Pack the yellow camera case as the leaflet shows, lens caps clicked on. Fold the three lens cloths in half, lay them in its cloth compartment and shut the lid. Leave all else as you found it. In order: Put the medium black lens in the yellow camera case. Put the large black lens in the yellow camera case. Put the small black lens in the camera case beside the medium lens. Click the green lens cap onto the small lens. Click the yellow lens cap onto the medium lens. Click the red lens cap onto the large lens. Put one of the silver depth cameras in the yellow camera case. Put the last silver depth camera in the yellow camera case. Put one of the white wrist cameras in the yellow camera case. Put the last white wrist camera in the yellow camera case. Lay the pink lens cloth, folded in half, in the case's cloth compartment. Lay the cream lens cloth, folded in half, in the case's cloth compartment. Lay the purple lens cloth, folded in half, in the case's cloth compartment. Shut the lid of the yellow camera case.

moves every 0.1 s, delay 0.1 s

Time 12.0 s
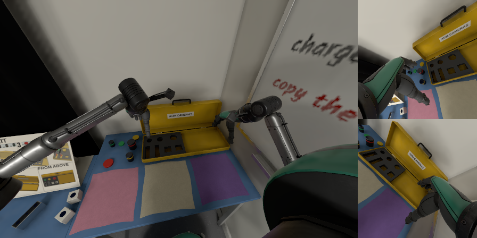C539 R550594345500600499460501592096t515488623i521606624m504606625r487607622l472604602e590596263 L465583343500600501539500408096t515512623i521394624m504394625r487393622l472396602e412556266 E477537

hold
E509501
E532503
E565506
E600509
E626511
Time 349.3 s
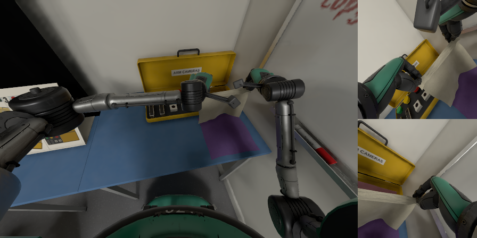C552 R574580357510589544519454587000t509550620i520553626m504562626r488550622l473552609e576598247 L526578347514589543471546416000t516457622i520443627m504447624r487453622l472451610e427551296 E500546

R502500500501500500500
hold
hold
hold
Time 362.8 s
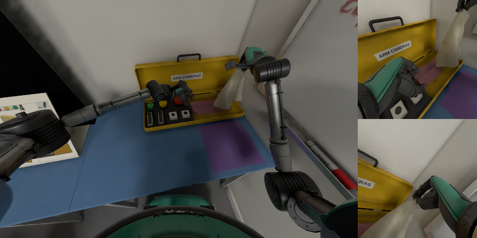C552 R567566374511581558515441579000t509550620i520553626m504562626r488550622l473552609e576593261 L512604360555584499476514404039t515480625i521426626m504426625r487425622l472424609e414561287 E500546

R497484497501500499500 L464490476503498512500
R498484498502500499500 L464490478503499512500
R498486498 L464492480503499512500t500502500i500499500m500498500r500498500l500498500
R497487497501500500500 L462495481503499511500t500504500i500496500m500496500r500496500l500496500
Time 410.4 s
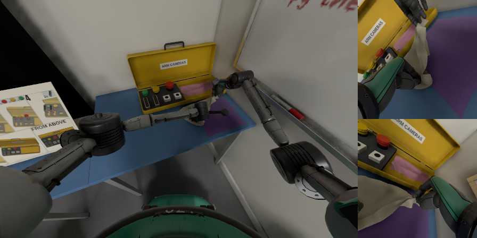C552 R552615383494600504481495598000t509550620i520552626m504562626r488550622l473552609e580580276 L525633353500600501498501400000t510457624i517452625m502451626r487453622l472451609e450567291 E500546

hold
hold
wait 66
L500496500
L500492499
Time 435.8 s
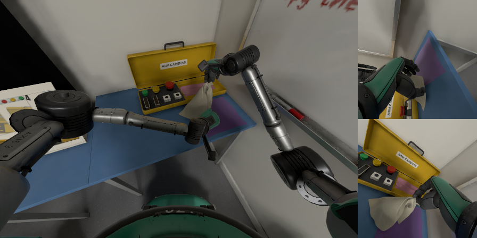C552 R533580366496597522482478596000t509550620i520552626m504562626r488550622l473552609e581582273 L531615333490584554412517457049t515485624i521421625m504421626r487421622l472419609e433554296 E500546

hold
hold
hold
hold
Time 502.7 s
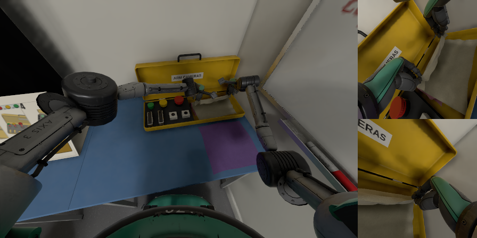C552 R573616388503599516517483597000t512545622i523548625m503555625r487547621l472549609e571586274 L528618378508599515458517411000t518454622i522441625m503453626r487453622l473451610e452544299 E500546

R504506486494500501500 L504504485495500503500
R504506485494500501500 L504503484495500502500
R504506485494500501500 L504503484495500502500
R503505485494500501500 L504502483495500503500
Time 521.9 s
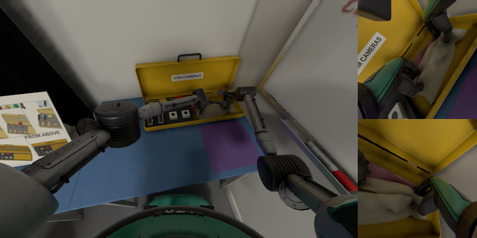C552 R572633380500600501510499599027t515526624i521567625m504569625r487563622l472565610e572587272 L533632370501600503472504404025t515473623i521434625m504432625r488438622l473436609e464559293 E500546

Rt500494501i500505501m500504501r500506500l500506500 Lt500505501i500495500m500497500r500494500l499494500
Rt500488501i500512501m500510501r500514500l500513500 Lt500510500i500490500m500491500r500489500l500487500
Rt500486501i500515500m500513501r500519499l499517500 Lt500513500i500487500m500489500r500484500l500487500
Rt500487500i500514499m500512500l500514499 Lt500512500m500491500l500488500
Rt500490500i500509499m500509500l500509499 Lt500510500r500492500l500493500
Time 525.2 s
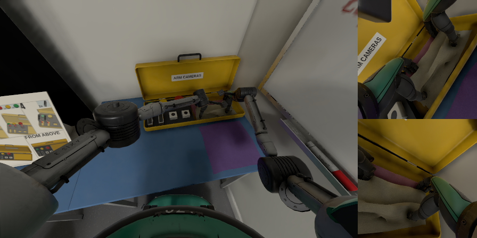C552 R573633380500600502510498599078t515499624i521591625m504594625r487591621l473590609e572588271 L533632370501600504472504404071t515498624i521412626m504411625r488411622l473410609e463559293 E500546

R501497499t500501500m500498500 L501497500t500493501i500502500m500501500r500505500l500505501e498495502
R501492500t500502500 L500492500t501487501i500505500m500503500e496493504
R500485500t500503500 L499486501t501482500i500507500m500504500
R500480500t500503500 L499482501t500502500i500498500m500499500r500496500l500499500
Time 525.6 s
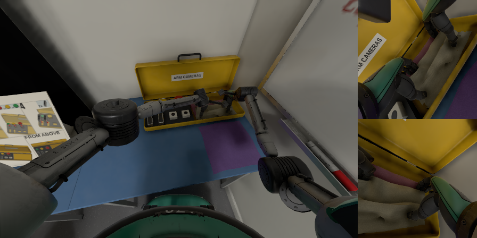C552 R573631380500600502510498599076t515499624i521591625m504591625r487591621l473589609e572588270 L534631369501600504472504404065t515493625i521414626m504412625r488415622l473414609e462557294 E500546

R500479499 L499480501l500497500
R500480500 L500480501
R500487500 L500487501l500498500
Ll500498499
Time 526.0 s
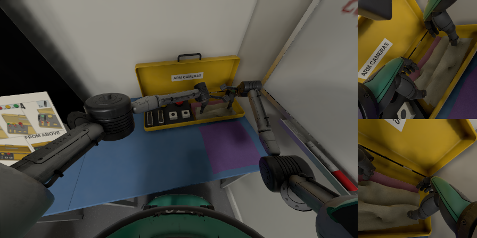C552 R573623380500600502510498599073t515502624i521591625m504591625r487591621l473589609e573587271 L533623370501600504472504404066t515493625i521412626m504412625r488412622l473411609e459554296 E500546

hold
hold
R500501498t500506500i500494500m500495500r501494500l500497500 L499501498501499500500t500496500i500504500m500505500r500505500l499502500
R500502497t500511500i500488500m500489500r501489500l500491500 L499503497502498499500t500490500i500510500m500511500r500511500l499507500
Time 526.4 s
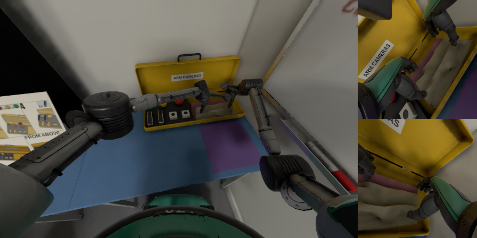C552 R573622380500600502510498599073t515502624i521591625m504591625r487591621l473589609e573587271 L533622370501600504472504404068t515495625i521412626m504412625r488411622l473412610e459554296 E500546

R501503496t500512500i500487500m500488500r500487500l499491500 L498504497t500489500i500511500m500512500r500512500l499508499
R501503496501500500500t500512500i500488500m500488500r500488500 L498503498502499500500t500489500i500511500m500512500r500512500
R501504496t500509500i500495500m500495500r500495500l499500499 L498503498502499500500t500491500i500505500m500505500r500505500l500506499
R501504496t500503500i500496500m500495500r500496500l500497500 L498504497501498500500t500497500i500506500m500505500r500504500l500504500
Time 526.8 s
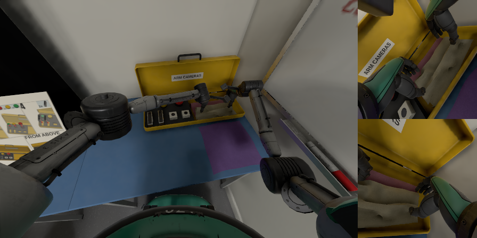C552 R573623378500600503510497599048t515514624i521577625m504578625r487578621l472579610e574588270 L533623369502600507474507404046t515484625i521423626m504424625r488424622l473422609e458555296 E500546

R501503496t500502500 L498504497501498499500t500497500r500502500l500504500e497508497
R501503496t500502500i500498500 L499504497t500498499e497510497
R501503496t500511498i500494499m500497499 L499503498502499500500t501489498i500506499m500503499
R501504496501500500500t500501500i500499500m500499500 L498504498502499500500t500499500i500500499m501500500
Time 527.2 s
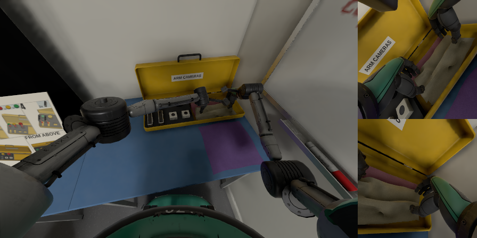C552 R574625377500600503510497599039t515519624i521573625m504574625r488574621l472576610e574589268 L532625368503600509476509403035t515479625i521429626m504429625r488428622l473426609e456558295 E500546

R501506498i500501500 L498505498i500499500m500499500
R500509499 L499508499
R499510499m500501500 L500509499
R499510499 L500509499
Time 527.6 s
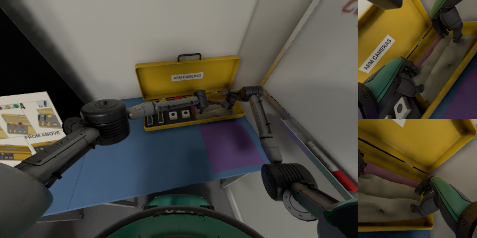C552 R574628376500600504510496599037t515521624i521573625m504573625r487574621l472576610e574590266 L532627368502599510477511403034t515477624i521429625m504428625r488428622l473426609e456559294 E500546

R500508499 L500508499
R500506500 L500506500
R500505500 L500505500
R500506500 L499505500
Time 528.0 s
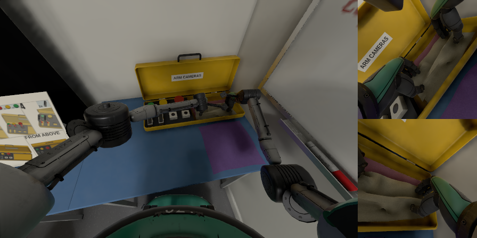C552 R574631376500600504510496599038t515520624i521573625m504573625r487574621l472576610e574591266 L532631367502599510477510403034t515478624i521429625m504429625r488428622l473426609e457561293 E500546

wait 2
L500501500
hold
Rt500497500i500503500m500502500r500502500l500502500 Lt500503500i500498500m500498500r500498500l500498500
R500501501m500503500 L500501501
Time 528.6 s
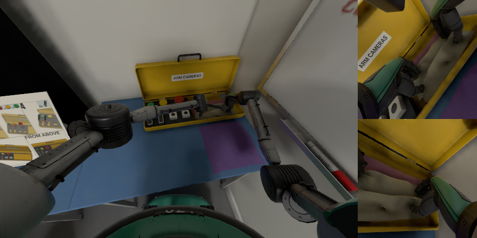C552 R574632376500600504510496599038t515521624i521573625m504573625r487574621l472576610e574591266 L532631367502599510477510403034t515477624i521429625m504428625r488428622l473426609e457561293 E500546

R500501502t499495500m500504500r500502500l500503500 L500501502t500504500i500498500m500498500r500498500l500498500
R500501502t499494500i500503500m500505500r500503500l500503500 L501501502499499500500t500506500i500497500m500497500r500497500l500497500
R500501502t500494500m500505500 L501500502m500498500
R500501502499500500500t500492500i500504500m500507500r500504500l500504500 L501500502t500508500i500496500m500496500r500496500l500496500
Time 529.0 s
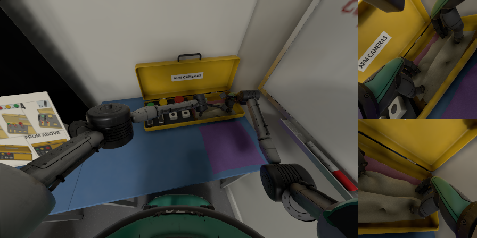C552 R574632376500600504510496599044t515517624i521576625m504577625r487577621l472579610e574590266 L532631368502600510477510403039t515480624i521426626m504426625r488426622l473424609e458561293 E500546

R500501502l500502500 L501500503m500498500r500498500
Rt500491500i500505500m500507500r500505500l500504499 Lt500509500i500495500m500496500r500496500l500495500
R500501501i500505500r500503500 L501500502499500500500t500506500i500497500l500498500
R500501502t500491500i500508501m500506501r500505500l500505500 Lt501508500i500495500m500495500r500495500l500496500
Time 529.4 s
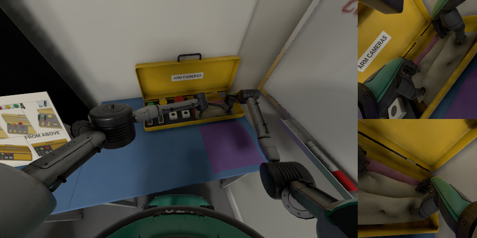C552 R574632377500600503510497599055t515511624i521579625m504583625r487581621l472583610e573590267 L532631369502600509478509403049t515487624i521422625m504422625r488422622l473419609e459561293 E500546

R500501502 L500500503m500497500r500497500
R500501502t500492500i500508500m500505500r500505500l501501501 L500500503t501507500i500494500m500495500r500495500l500497500
R500501502t501493500i500508500m500506500r500505500l501503499 L501500502499500500500t500505500i500494500l500497500
R500501502t501493499i500507499l500504499 L501500502t500506499i500492499m500495500r500495500l500496500
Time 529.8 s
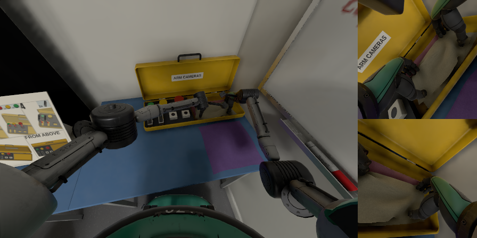C552 R574632378500600503510497599069t514504624i521587626m504589626r487586621l472588610e573589268 L532631370502600508478509403061t516493624i521418625m504418625r488417622l473415609e461560293 E500546

R500501502t501493499i500507499r500505500l500506498 L501500502i500496500l500496500
R500501502500500500500m500501500 L501500502t499506500i500497500m500496500r500496500l500498500
Rt501497500m500500499 L501500502500500501500t499503500l500498499
Rt500501501i500501500m500501500r500499500l500499500 Lt499499501
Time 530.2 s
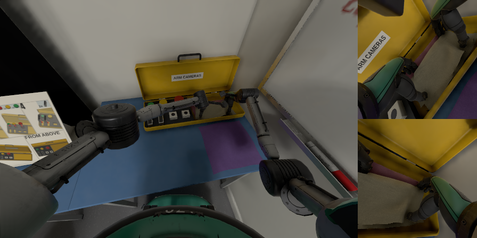C552 R574633379500600503510497599082t515497624i521594625m504593625r487592622l473593608e573589269 L533631371502600507478508403072t516499624i521411625m504413625r487412622l473410609e462560293 E500546

R501500501t500510502i500495501m500499500r500495500l500496501 L500499501t500496500
R500495501t500517501i500491501m500497500 L500495500t500495501i500502500m500501500r500504500l500503501
R500490500t501524500i500488501m500494500 L500490500t500491501i500505500m500503500r500506500l500506501
R499482500t501522499i500489500m500494500 L499483499t500499500i500499500m500499500r500499500l500501501
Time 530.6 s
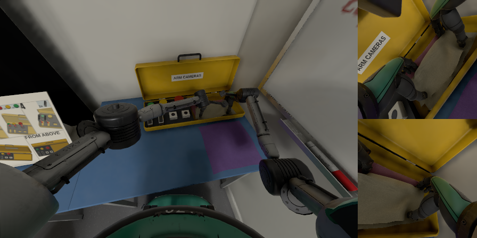C552 R574632379500600503510497599073t515504625i521591626m504592625r487589621l473590608e573588269 L533631371501600507478507403071t515497624i521411625m504411625r487411622l473410608e463560293 E500546

R497477499t499490499i500505499m500502500r500505500l500504499 L498479498i500498500l500496499
R496474499m500504500r500505500 L498477497
R497476498t499482500m500504500 L498478498e490489506
R498484499i500503500 L499486499499501500500
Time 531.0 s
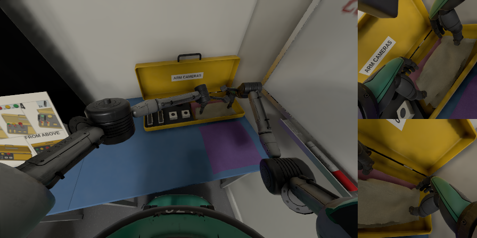C552 R573624379500600503510497599066t515509625i521589625m504591625r487591622l472593608e574588270 L532623370501600508478508403070t515495624i521411625m504411625r487411622l473410609e458557295 E500546

hold
L500500499
hold
hold
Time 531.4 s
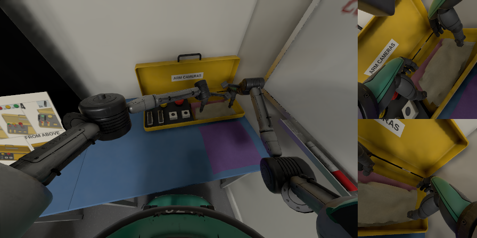C552 R573620378500600503510497599075t515502625i521592625m504592625r487592621l472594608e574588270 L532619370501600507477507403070t515496624i521411625m504410625r487410622l473410609e457555296 E500546

R500493498501500500500t500502500i500497500m500497500r500497500l500498501 L502496485499501500500t500502500i500498500m500498500r500497500l499496499
R499486496502501500500t500507500i500491500m500492500r500491500l500492502 L504492469498503500500t500508500i500492500m500492500r500492500l499493497
R499483495503501499500t500511500i500488500m500488500r500488500l500489501 L504491461498503501500t500513500i500490501m500487500r500489500l499490496
R498483495503501499500t500511500i500489500m500489500r500489500l500494501 L503494459498503501500t500513499i500487499m500487500r500487500l500490495e483500502
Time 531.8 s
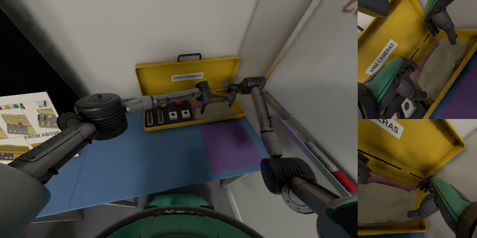C552 R572617378500600504510496599070t515504625i521589625m504589625r487589622l473591609e574588269 L533618364502600505475506403075t515498624i521408625m504408625r487407622l473407608e453555296 E500546

R499484495502501500500t500509500i500495500m500495500r500495500l500496500 L505498458498503501500l500492496e486501500
R499484495502501500500t500503500i500497500m500497500r500497500l500497500 L505501457l500496498e489503499
R499483496502501500500t500502500 L506504456498502500500e493506498
R498485496502501500500t500503500i500496500m500497500 L506507455498502501500e495508497
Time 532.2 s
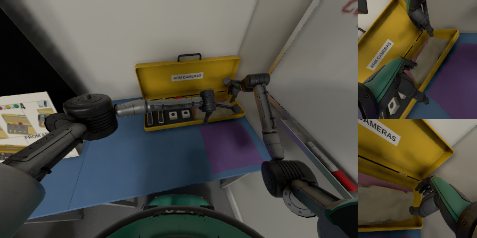C552 R572609376501600509512491599049t515515625i521578625m504579625r487579622l473581609e575589268 L535616344501600504472504404096t515511623i521395625m503395625r487395622l472397603e446557296 E500546

R499490497t500501500i500499500m500499500 L505508457498502501500e498508497
L506510459e500509496
R500499500 L505513464499501500500e502510495
Ri500501500 L505515468e504511495
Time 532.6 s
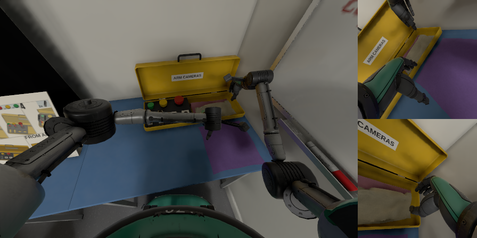C552 R572606375501599510513490599046t515516625i521577625m504577625r487578622l473580609e575589267 L537619328501600502470502405096t515511623i521395625m503395625r487395622l472396603e445560295 E500546

L504517474
L504518479
L502519486
L501518491
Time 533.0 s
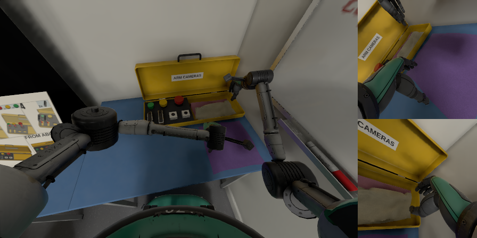C552 R571606375501599510513490599046t515516625i521577625m504577625r487578622l473580609e575589267 L539626317501600501469501405096t515511623i521395625m503395625r487395622l472396603e447564293 E500546

L501514496
L501508499
L500505500
L500504500
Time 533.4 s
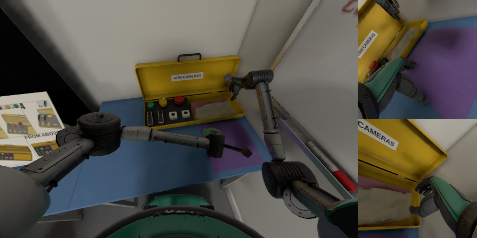C552 R571606375501599510513490599046t515516625i521577625m504577625r487578622l473580609e575589267 L540632315501600501469501405096t515511623i521395625m503395625r487395622l472396603e448567291 E500546

L499503500
hold
hold
hold
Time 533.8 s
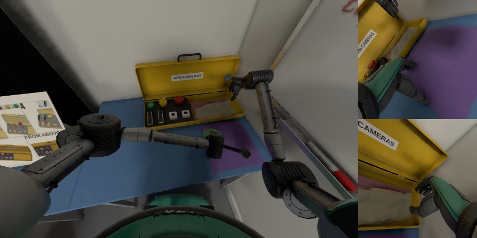C552 R571606375501599510513490599046t515516625i521577625m504577625r487578622l473580609e575589268 L540634314501600501469501405096t515511623i521395625m504395625r487395622l472396603e448568291 E500546

R500497499 L503497501
R501495499 L507494501
R501494499 L509495501
R501494498 L508499501
R500493498 L505502501
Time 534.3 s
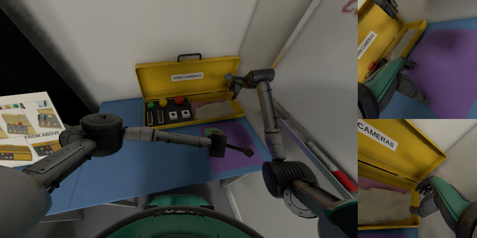C552 R572604375501599510513490599046t515516625i521577625m504577625r487578622l473580609e575589268 L542632315501600501469501405096t515511623i521395625m504395625r487395622l472396603e450568291 E500546

R500494498 L502503500
R500496499 L500504500e502498501
L499504500
L496502500
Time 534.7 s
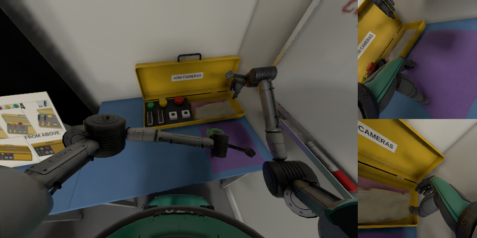C552 R572602374501599510513490599047t515516625i521577625m504577625r487578622l473580609e575589268 L543634315501600501469501405096t515511623i521395625m504395625r487395622l472396603e452567291 E500546

L491501499
L485501498
R499500499 L480502497
R496500495 L478502497
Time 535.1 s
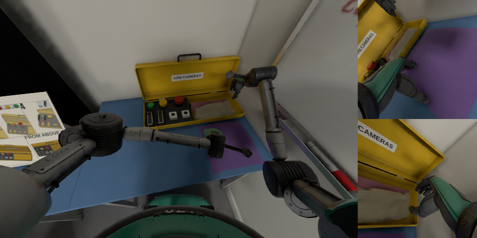C552 R572602374501599510513490599047t515516625i521577625m504577625r487578622l473580609e575589268 L540634315501600501469501405096t516511623i521395625m504394625r487395622l472396603e448567291 E500546

R493500490 L477502497m500501500
R492500488 L476502497
R492501488 L476502497t497500500e479496500
R491500489 L477502497t496501500
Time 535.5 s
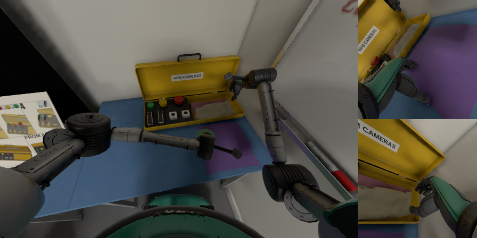C552 R570602371501599510513490599047t515516625i521577625m504577625r487578622l473580609e575591265 L531634314501600501469501405096t517511624i521395625m504395625r487395622l472396603e440568291 E500546

R492501489500500500500 L478502497
R495500493 L485502498t495501499
R498500497
hold
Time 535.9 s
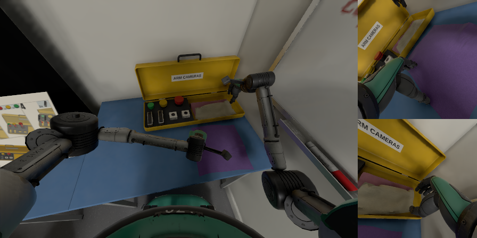C552 R567603367501599511513489599047t515516625i521577625m504577625r487578622l473580609e574593262 L524634313501600501469501405096t516511623i521395625m504394625r487395622l472396603e432566290 E500546

Lm499501501
hold
hold
Lt499499500
R497500498 L498502500t500499500
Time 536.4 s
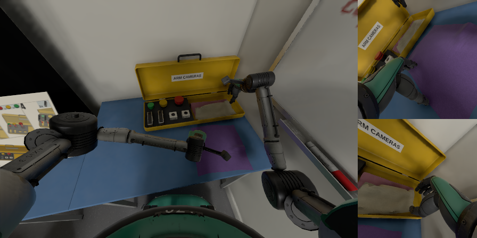C552 R567603367501599510513490599047t515516625i521577625m504577625r487578622l473580609e574593262 L524634313501600501469502405096t513512623i521395625m504394625r487395622l472396603e432566290 E500546

R493501493 L497503500499500501500
R489501489499500500500 L493503499498499501500t501499500
R487501487 L486503499t501498500
R487501487499500500500 L481503498499498501500t501499501
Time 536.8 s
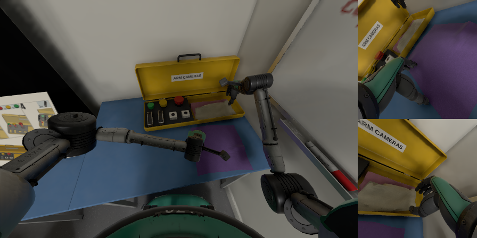C552 R563603363501600510513490599047t515516625i521578625m504577625r487578622l473580609e573594260 L522634312501600501469501405096t514511623i521395625m505393625r487395622l472396603e431566290 E500546

R487501488499501500500 L479503498499497501500t501501501m497503501
R487500488498501500500 L479503498m497504501e484497497
R487500488 L479503498498497501500m497505501e484496497
R488501488 L479503498499497501500m497506501e484497496
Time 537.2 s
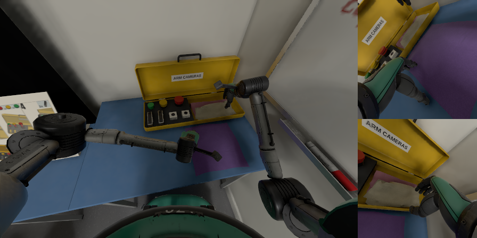C552 R558603358501600508513492599047t515516625i521577625m504577625r487578622l473580609e572596257 L514634312501600501471501404096t515512623i521395625m505392625r487395622l472396603e425565289 E500546

R488501487499500500500 L479503498499497501500e484498495
R487500487498500500500 L479503497498497501500m497507501e484498495
R487501488 L478503497498497501500m497507501e484497494
R487501488e501502495 L478504498498497501500e484497494
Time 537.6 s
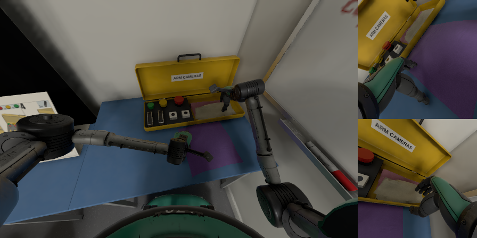C552 R553604352501600507514493599047t515516625i521577625m504577625r487578622l473580609e570597254 L507634311501600501474501403096t515511623i521395625m505393625r487395622l472396603e418564287 E500546

R488501488499501501500e504501495 L479504498499497500500e484497494
R491501490 L483504498499497501500
R495500496499500500500 L489503498498498501500m497506502
hold
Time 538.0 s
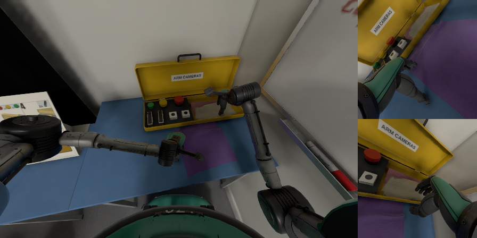C552 R549604348501600506514494599047t515516625i521578625m504577625r487578622l473580609e571598252 L500634310501600502476502403096t516511623i521395625m504394625r487395622l472396603e412563285 E500546

hold
hold
L498499499t500495501i500505501m499506500r500504500l500504502
L499494499i500505501m500505500
R500500497 L501490498m501504500r500504500
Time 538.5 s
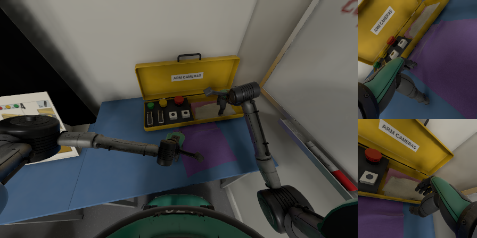C552 R549604348501600505514495599047t515516625i521578625m504577625r487578622l473580609e570598252 L500633310500600501476501403096t515510624i521397625m503396626r487395622l472397603e411562285 E500546

R502502492t500501500l500499500 L503488497t500492502i500499500m501499500r500505500l500502501
R505505485499499500500 L506489494500501500500t500498500i500494498m500502500r500501500l500497499
R507507479498497500500 L509490491500502500500t500493500i500500499m500508500r500505500l500501501
R509509474498497500500 L511492489500503500500t500492499i500505499m500511500r500510500l500506503
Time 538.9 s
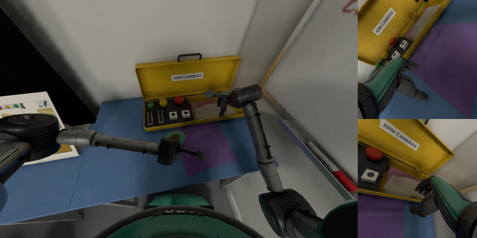C552 R550605345501600505514495599046t515516625i521578625m504577625r487578622l473580609e572599249 L501629308500600500476500403087t515503625i521402627m504399626r487401622l472400605e412561285 E500546

R510511471498497500500 L511493488500503500500t500491500m500512500r500511500
R510512469497497500500 L511493488501503500500t500490500i500502498m500512500r500511500l500509504
R509511469497497501500 L512493487501503500500t500490500i500505499m500512500r500511500l500511502
R509511471497497501500 L511495487500503500500t500491500i500509500m500505500r500510500l500511501e510500505
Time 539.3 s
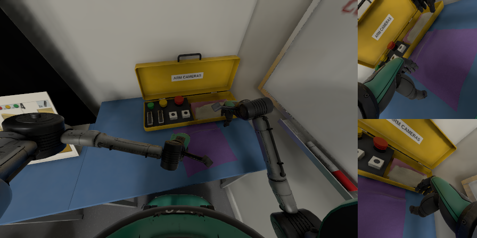C552 R554609333501600502509498600046t515517625i521578625m504577625r487578622l473580609e576600237 L506626304500600501472501404068t515493625i521408626m504413626r488412622l472407608e415562286 E500546

R508512473498497500500 L511496487500503500500t500498500i500511500m500505500r500505500l500507500
R506512477 L511499488t500498500i500510500m500503500r500503500l500504500
R505511480499499500500 L510502487t500498500i500503500l500503500
R504512483 L509504487i500504500
